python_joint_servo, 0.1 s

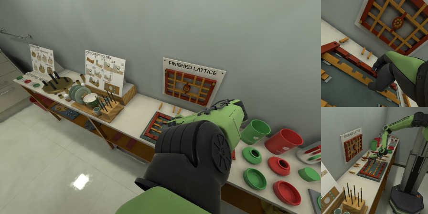R joints -46 57 103 -74 128, 180 -561 68, 0 -17 -98, -1 -98 17, 35, tips 15 21 124, 24 72 125, 6 72 125, -10 40 66. Torso joints 819. Base. Head -65 48. Camera 83 -72 793, 28 -61 -74, -91 -42 0
arm.servo_j([-0.810, 0.995, 1.804, -1.293, 2.233])
arm.gripper.move(0.035)
arm.move_thumb(0.015, 0.021, 0.124)
arm.move_index(0.024, 0.072, 0.125)
arm.move_middle(0.006, 0.072, 0.125)
arm.move_ring(-0.010, 0.040, 0.066)
torso.move(0.819)
base.move(0.000, 0.000, 0.000)
head.move(-1.134, 0.837)

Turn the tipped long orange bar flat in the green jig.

arm.servo_j([-0.824, 1.012, 1.818, -1.300, 2.252])
arm.move_index(0.024, 0.072, 0.126)
arm.move_ring(-0.010, 0.040, 0.065)
torso.move(0.802)
head.move(-1.131, 0.838)
